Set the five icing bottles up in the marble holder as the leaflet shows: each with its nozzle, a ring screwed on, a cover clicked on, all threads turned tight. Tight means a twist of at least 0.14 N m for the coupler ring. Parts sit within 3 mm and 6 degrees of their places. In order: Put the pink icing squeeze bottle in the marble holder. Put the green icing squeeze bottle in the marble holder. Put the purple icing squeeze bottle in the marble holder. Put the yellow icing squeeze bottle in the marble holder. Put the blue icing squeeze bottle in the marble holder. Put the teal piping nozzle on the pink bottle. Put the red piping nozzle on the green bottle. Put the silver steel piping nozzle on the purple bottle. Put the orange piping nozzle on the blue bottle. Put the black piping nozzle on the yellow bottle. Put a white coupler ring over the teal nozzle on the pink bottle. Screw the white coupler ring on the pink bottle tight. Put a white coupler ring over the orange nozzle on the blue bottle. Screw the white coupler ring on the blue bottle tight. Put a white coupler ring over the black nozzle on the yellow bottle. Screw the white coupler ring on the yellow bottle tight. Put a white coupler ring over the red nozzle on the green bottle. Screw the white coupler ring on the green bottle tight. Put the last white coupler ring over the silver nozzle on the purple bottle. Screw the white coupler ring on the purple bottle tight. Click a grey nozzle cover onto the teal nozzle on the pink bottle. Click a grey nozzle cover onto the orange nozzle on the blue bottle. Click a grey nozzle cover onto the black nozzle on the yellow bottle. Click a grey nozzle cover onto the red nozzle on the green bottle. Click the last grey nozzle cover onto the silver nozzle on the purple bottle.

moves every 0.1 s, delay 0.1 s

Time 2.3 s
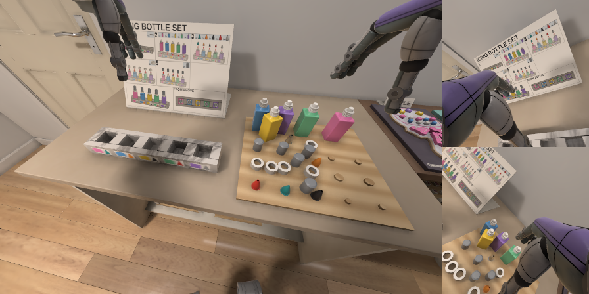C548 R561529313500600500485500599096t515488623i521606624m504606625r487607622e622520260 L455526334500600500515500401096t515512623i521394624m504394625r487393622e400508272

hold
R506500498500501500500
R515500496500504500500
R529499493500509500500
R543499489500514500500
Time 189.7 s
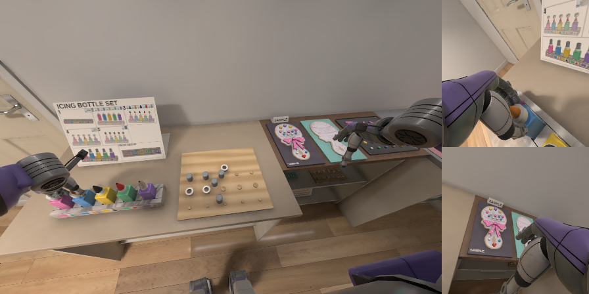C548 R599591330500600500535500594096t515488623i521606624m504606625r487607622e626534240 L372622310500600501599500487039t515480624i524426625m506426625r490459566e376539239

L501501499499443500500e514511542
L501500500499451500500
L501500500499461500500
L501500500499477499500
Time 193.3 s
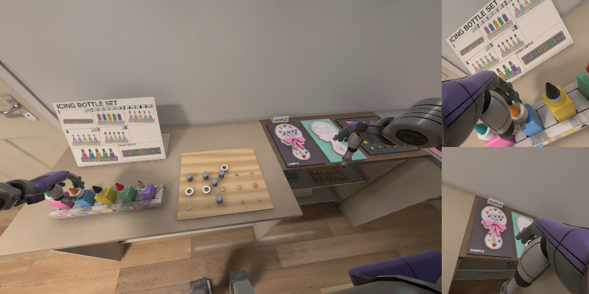C548 R599591330500600500535500594096t515488623i521606624m504606625r487607622e626534240 L373622309500600499514499401025t515473624i525433625m507434625r489457556e374534222

L500500500501523500500
L501500500500523500500
L500500500500526500500
L500500500500531500500
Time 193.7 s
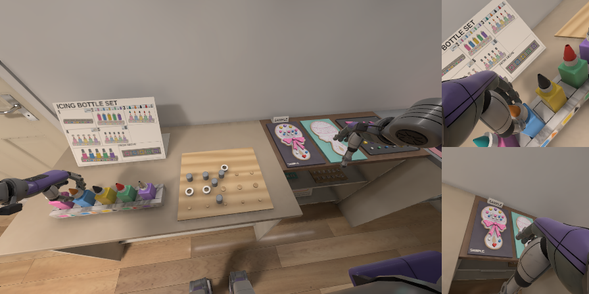C548 R599591330500600500535500594096t515488623i521606624m504606625r487607622e626534240 L372622309500600499481499402025t515473624i525433625m507434625r489457556e374535224

L501500500500536500500
L501500500500542500500
L500501500500548500500
L500501500500549500500e508514544
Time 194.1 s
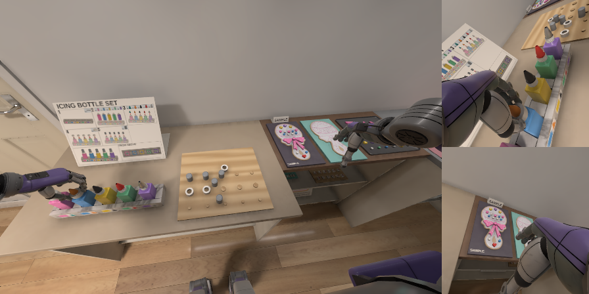C548 R599591330500600500535500594096t515488623i521606624m504606625r487607622e626534240 L372622309500600500436499423025t515473624i525433625m507434625r489457556e375538232

L501500500500544500500
L501500500499535500500
L500500500499526500500
L500500500500521501500
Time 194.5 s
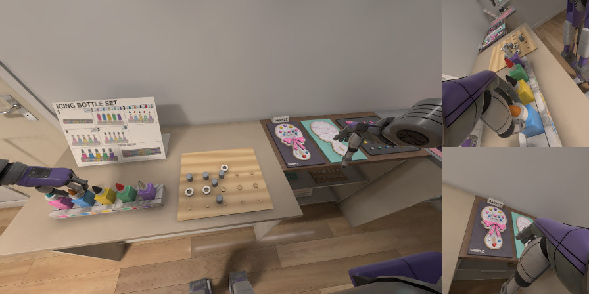C548 R599591330500600500535500594096t515488623i521606624m504606625r487607622e626534239 L373622309500600500404500474025t515473624i525433625m507434625r489457556e378543248

L500500500500519501500
L500500500499519501500
L500500500499518500500
L500500499499518500500i497517495m499515494r500499500
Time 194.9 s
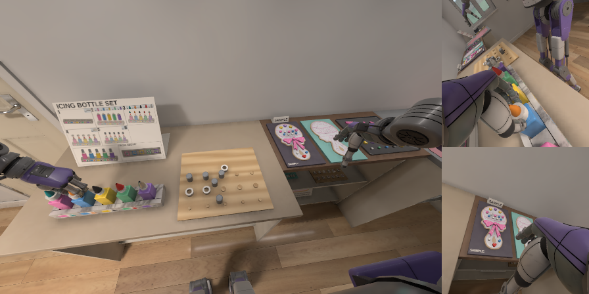C548 R599591330500600500535500594096t515488623i521606624m504606625r487607622e626534240 L373622309500600501400500502025t517473624i525433625m506434625r489457556e382546256

L500500499500519500500
L500500499500517500500
L500500499500512500500
L500500499499508501500
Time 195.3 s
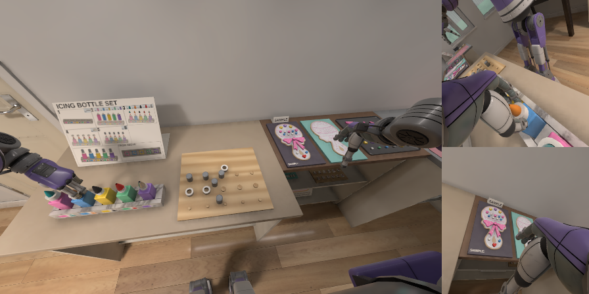C548 R599591330500600500535500594096t515488623i521606624m504606625r487607622e626534240 L373622309500600501404500527024t520473624i524432625m505435625r489457556e386548263

L500500499499507501500t496468487m500513494
L500500499500507500500
L500501499500507500500
L500500499500507500500t495469488
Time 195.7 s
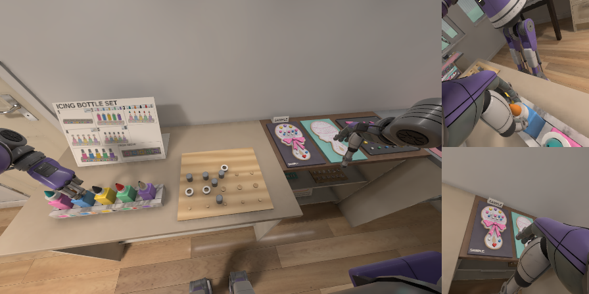C548 R599591330500600500535500594096t515488623i521606624m504606625r487607622e626534240 L373622309500600500407500537024t521473624i524432625m505435625r489456556e387548266

L500500499500507500500
L500500499500507500500t494469488
L500500499500507500500
L500501499500507500500t493469487
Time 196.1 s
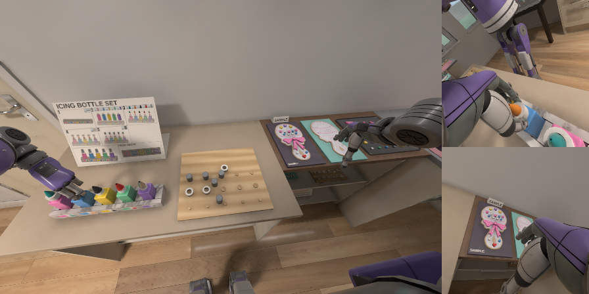C548 R599591330500600500535500594096t515488623i521606624m504606625r487607622e626534240 L373622309500600501411500545024t520473624i524432625m505435625r489456556e388548267

L500500500500499500500
Lt492469487
hold
Lt492469488
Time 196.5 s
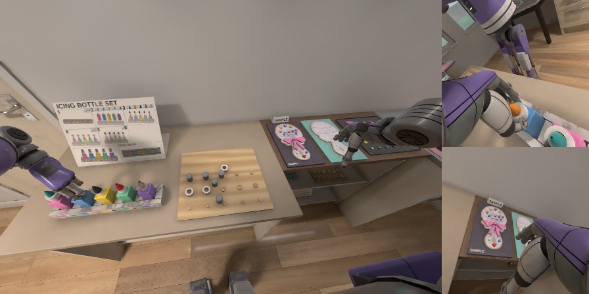C548 R599591330500600500535500594096t515488623i521606624m504606625r487607622e626534240 L373622309500600501411500545024t519473624i524432625m505435625r489456556e389548268

hold
Lt496478493i498513496m501510496
L500500499500499500500t498493498i499504499m501503499
L500499499500498500500t500501500i500499500m500499500
Lt500501500i500498500m500498500
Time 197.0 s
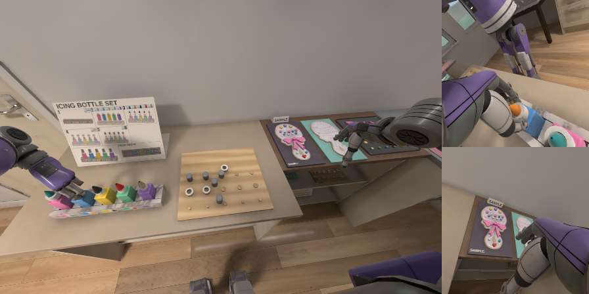C548 R599591330500600500535500594096t515488623i521606624m504606625r487607622e626534240 L373622309500600501410499544025t519473624i523432625m505435625r489456556e388548267

L500498500t499501500i500498500m500498500
L500490500t499501500i500498500m500498500
L504479501500499500500t498506500i500495500m500494500r500501502
L514468504500497500500t497508500i500494500m501491500r501502506
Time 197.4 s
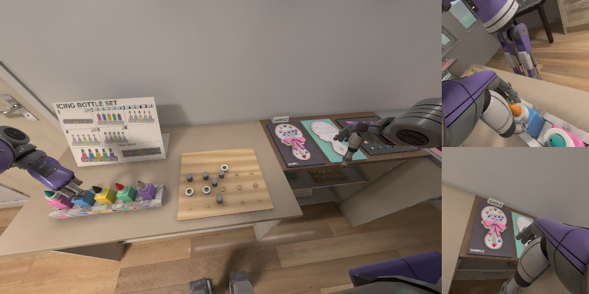C548 R599591330500600500535500594096t515488623i521606624m504606625r487607622e626534240 L373621309500600500410500544030t519476624i524429625m505432625r489456556e387547266

L527464508500495500500t497506500i500497500m501493500r501503506
L543470514500493500500t497502500m501497500r500502507
L553482517500492499500e495490492
L560493519500491499500r500500503e499495499
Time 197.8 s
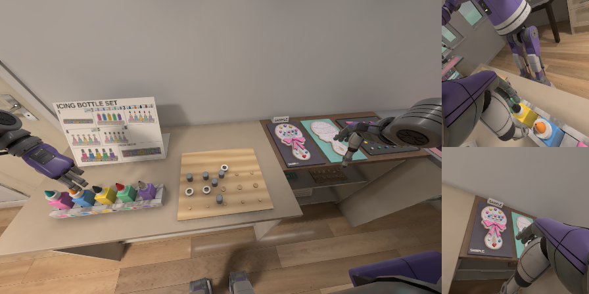C548 R599591330500600500535500594096t515488623i521606624m504606625r487607622e626534240 L383608312499600501407499538043t516482624i524424625m506424625r490460562e382540259

L561499519500490499500r500500502e501499504
L560505518500489499500e504503508
L560507519500489499500e506505512
L560507519500489499500e508505515
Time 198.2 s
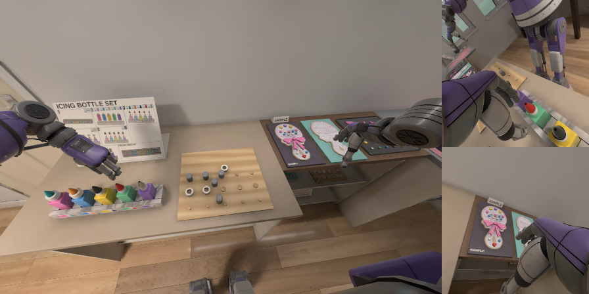C548 R599591330500600500535500594096t515488623i521606624m504606625r487607622e626534240 L408607320499600500403499525042t515482624i524425625m506424625r490460566e382539260

L562510519500488499500e510507518
L560508520501488499500e512506519
L561508519501488499500e515506522
L561509518500488499500e518507524
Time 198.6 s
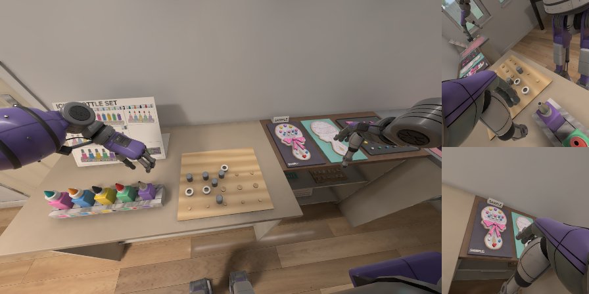C548 R599591330500600500535500594096t515488623i521606624m504606625r487607622e626534239 L432609327499600500400499508042t515482624i524425625m506424625r490460566e386541266

L561509519500488499500e521506526
L561509520501488500500e525506528
L561509520501489500500e528505529
L561509519501489499500e532504530
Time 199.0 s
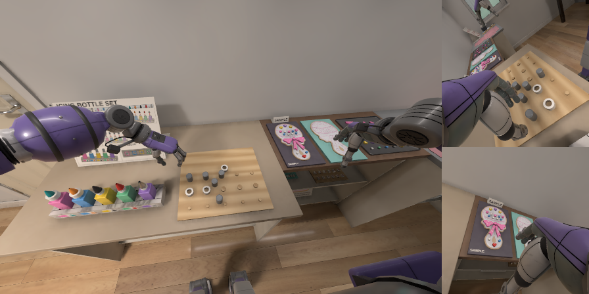C548 R599591330500600500535500594096t515488623i521606624m504606625r487607622e626534240 L457613335499600499400499492042t515482624i524425625m506424625r490460566e395544277

L559511519501489500500e535504530
L560513520501490500500e540505530
L558517519501491500500e544507527
L555522518501491500500e547511523
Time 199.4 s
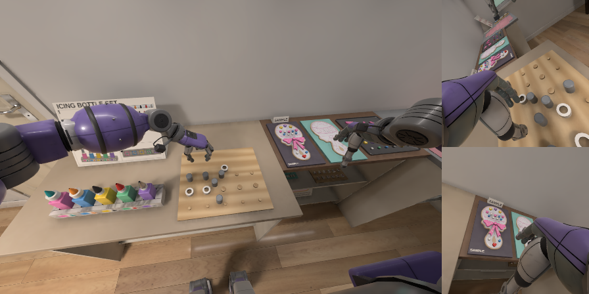C548 R599591330500600500535500594096t515488623i521606624m504606625r487607622e626534240 L482617342500600499403500477042t515482624i524425625m506424625r490460566e410545290

L551528516501492500500e547516518
L536533511501494500500e538519511
L522531508501495500500
L509523505
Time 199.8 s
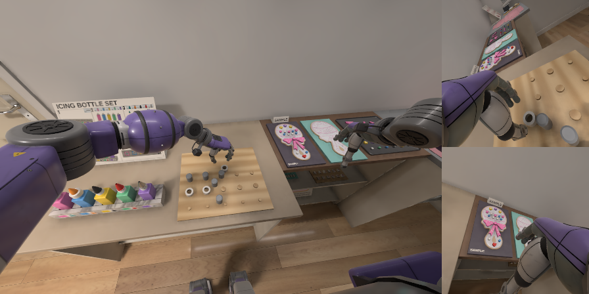C548 R599591330500600500535500594096t515488623i521606624m504606625r487607622e625534239 L502627348500600499406500466042t515482624i524425625m506424625r490460566e428551297

L502514502
L500506501501499500500
hold
hold
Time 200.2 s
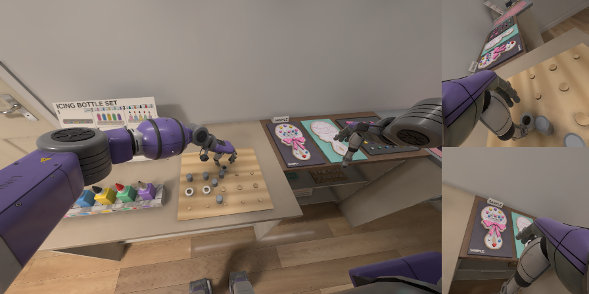C548 R599591330500600500535500594096t515488623i521606624m504606625r487607622e626534239 L505634349500600500407500463042t515482624i524425625m506424625r490460566e432555297

L500502500
L500508500
L500515500
L500521500
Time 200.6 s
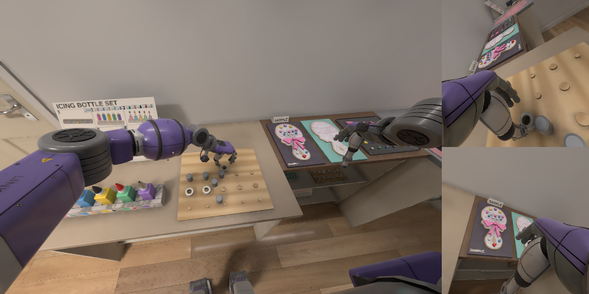C548 R599591330500600500535500594096t515488623i521606624m504606625r487607622e626534240 L505635349500600500407500463042t515482624i524425625m506424625r490460566e433556297

L500524500
L500520500
L500513500
L500507500
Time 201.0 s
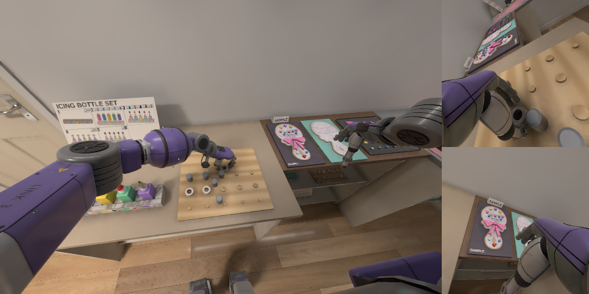C548 R599591330500600500535500594096t515488623i521606624m504606625r487607622e626534239 L505644349500600500407500463042t515482624i524425625m506424625r490460566e436563295

hold
hold
hold
Lt500495500i500505500m500505500
hold
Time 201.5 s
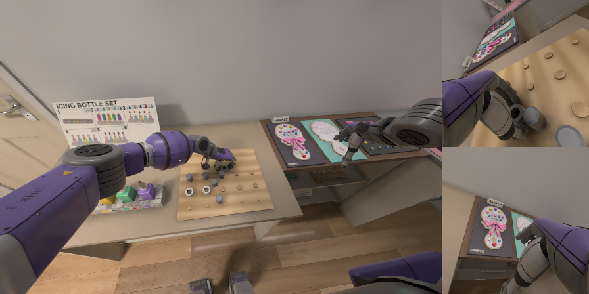C548 R599591330500600500535500594096t515488623i521606624m504606625r487607622e626534239 L505645349500600500407500463042t515482624i524425625m506424625r490460566e437564294

Lt500495500i500505500m500505500
Lt500496500i500505500m500505500
Lt500496500i500505500m500505500
Lt500496500i500505500m500505500
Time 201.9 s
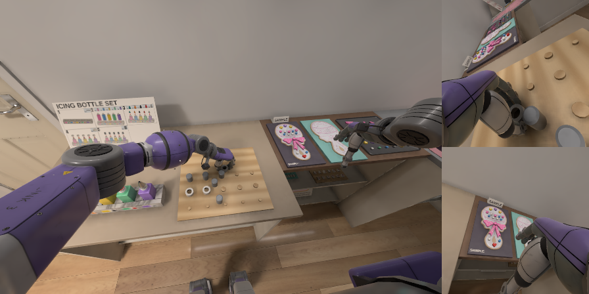C548 R599591330500600500535500594096t515488623i521606624m504606625r487607622e626534239 L505645349500600500407500463030t515476624i524431626m506431625r490460566e437564294

Lt499500500i500501500m500501500
Lt500493498i500503499m500503498r500500499
Lt501486496i499506498m500505497r500500497
Lt502481495i499508498m500508497
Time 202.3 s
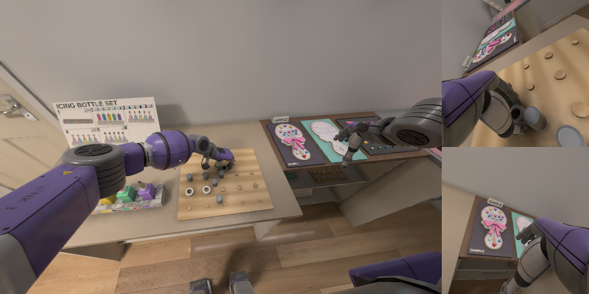C548 R599591330500600500535500594096t515488623i521606624m504606625r487607622e626534239 L505645349500600500407500463028t515476624i524433625m506433625r490460566e437564294

L500495500t501483496r500500497
L500485500i499508498r500500497
L498472501500496500500m500509497e487474508
L496461499500487500500i499509497r500500497e480457511
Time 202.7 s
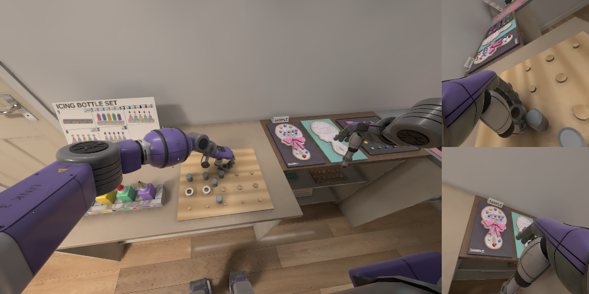C548 R599591330500600500535500594096t515488623i521606624m504606625r487607622e626534239 L505641349500600500407500463026t516474624i524433625m506432625r490460562e436562295

L492455497500479500500e474455507
L486458492499475500500r500499497e468473497
L480460492499473499500e464489488
L472463491499470499500e464495484
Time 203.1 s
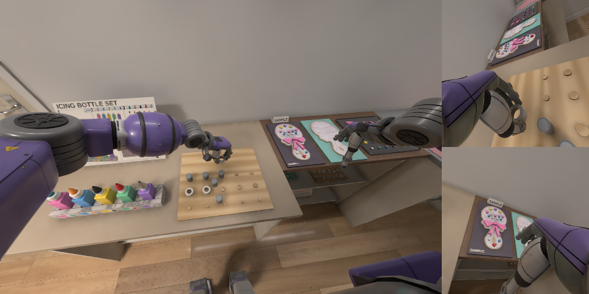C548 R599591330500600500535500594096t515488623i521606624m504606625r487607622e625534240 L500624347499600500422500437026t515474624i524434625m506433625r490459558e425547297

L461464488499463500500m500508497r500499498
L451469484500456500500
L446477482500453500500
L443485481500452500500e475501481
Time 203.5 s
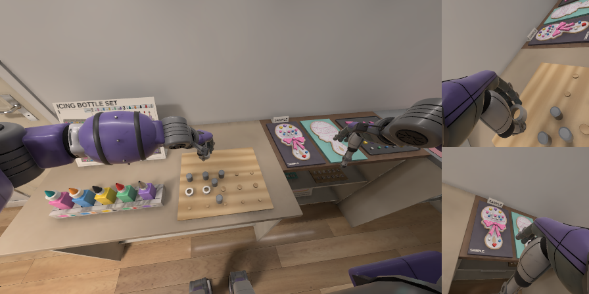C548 R599591330500600500535500594096t515488623i521606624m504606625r487607622e626534240 L483610342501600501466501406026t515475624i524434625m506433625r490458556e409546289

L442491480499450501500e481501484
L444494481499451501500e486503487
L445496481499451501500e489501489
L444498480498452501500e490498491
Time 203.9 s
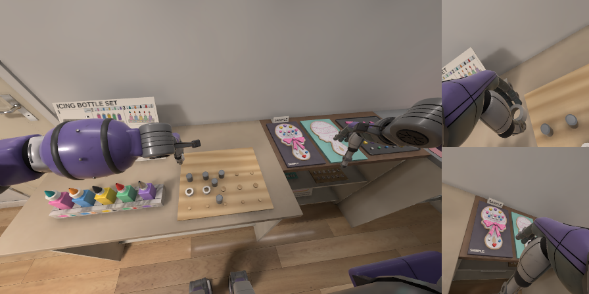C548 R599591330500600500535500594096t515488623i521606624m504606625r487607622e626534240 L460606335501600501535501406026t515475624i524434625m506433625r490458556e400546281

L443496480498451501500e490498490
L443496480498451501500t502483495r500499500e490501488
L441496479498450501500e488495487
L441497479498452501500e486483489
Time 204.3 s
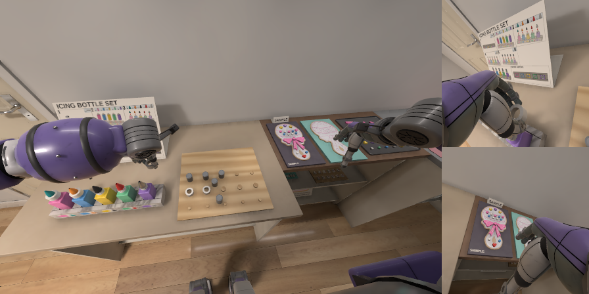C548 R599591330500600500535500594096t515488623i521606624m504606625r487607622e626534240 L436603327501600501587500451026t516474624i524434625m506433625r490457556e394546276

L440497479498453500500e485480486
L439498479499454500500e484487481
L438500479499456500500e484495476
L440507479498461500500e486500477
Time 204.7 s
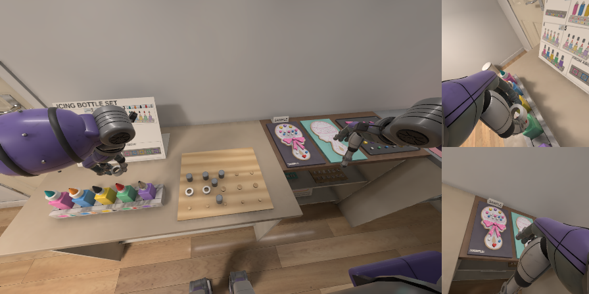C548 R599591330500600500535500594096t515488623i521606624m504606625r487607622e625534240 L411602318500600501599500515026t516474624i524434625m506433625r490457556e388540269

L449512482499468500500
L462516486499476501500
L479516493500485501500
L491512497500492500500
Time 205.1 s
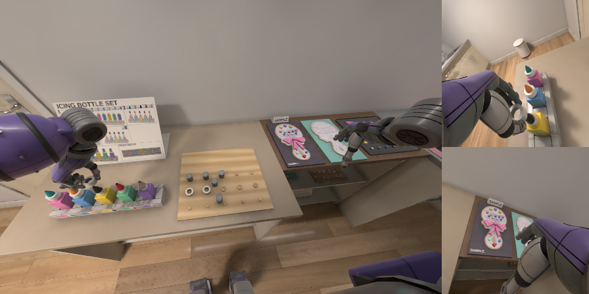C548 R599591330500600500535500594096t515488623i521606624m504606625r487607622e626534240 L392607312500600500584500554026t516474624i524434625m506433625r490457556e383541261

L498506499
L500502500
hold
hold
L500502500
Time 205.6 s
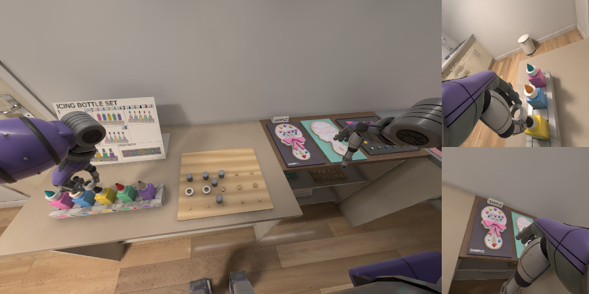C548 R599591330500600500535500594096t515488623i521606624m504606625r487607622e626534240 L391610311500600500582500558026t516474624i524434625m506433625r490457556e383542261

L500504501
L500510500
L501514500
L500516500
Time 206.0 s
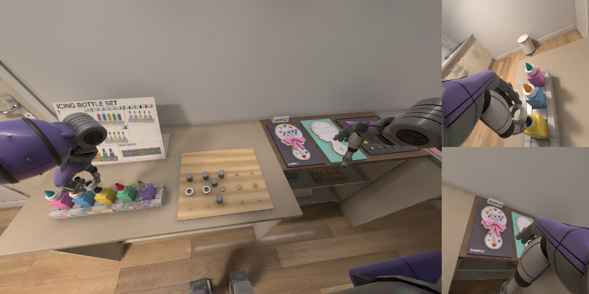C548 R599591330500600500535500594096t515488623i521606624m504606625r487607622e626534240 L391612311500600500582500557026t516474624i524434625m506433625r490457556e383543261

L500514500
L500512500
L500510500
L500508500
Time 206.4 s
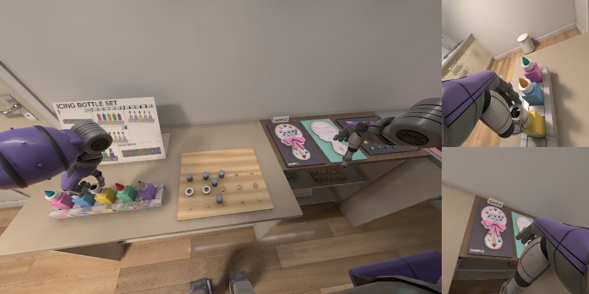C548 R599591330500600500535500594096t515488623i521606624m504606625r487607622e626534240 L391618311500600500582500557026t516474624i524434625m506433625r490457556e384545262

L500506500500502500500
L500504500500511500500
L500502500500523500500
L500501499500539500500e489490481
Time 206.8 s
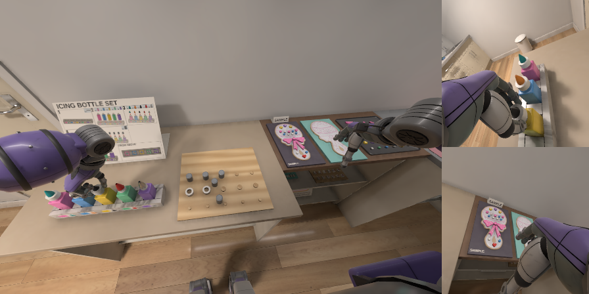C548 R599591330500600500535500594096t515488623i521606624m504606625r487607622e625534240 L391620311500600500585500552026t516474624i524434625m506433625r490457556e384546261

L499501500501550500500
L500501500501555500500
L500501499500558500500
L500501499500557500500
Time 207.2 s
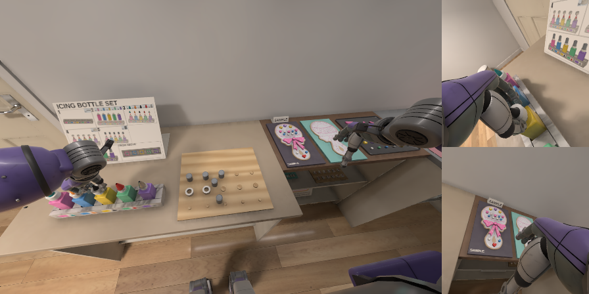C548 R599591330500600500535500594096t515488623i521606624m504606625r487607622e625534240 L391620312500600500600500490026t517475624i524434625m506433625r490457556e379542251

L500501499500559500500
L500501499501558500500
L500501499501556500500
L499501499500547499500
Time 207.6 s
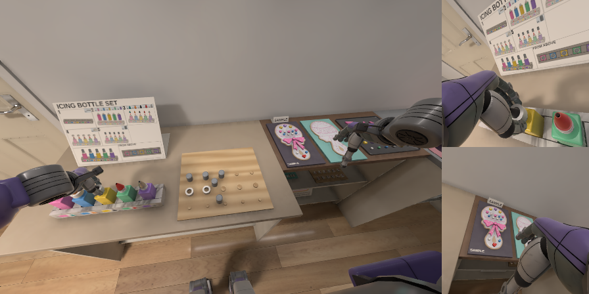C548 R599591330500600500535500594096t515488623i521606624m504606625r487607622e625534240 L391620312500600500561500421026t517475624i524434625m506433625r490457556e374537233

L499501499500539499500
L500501500501533499500
L500501499501531500500
L499501500500527500500
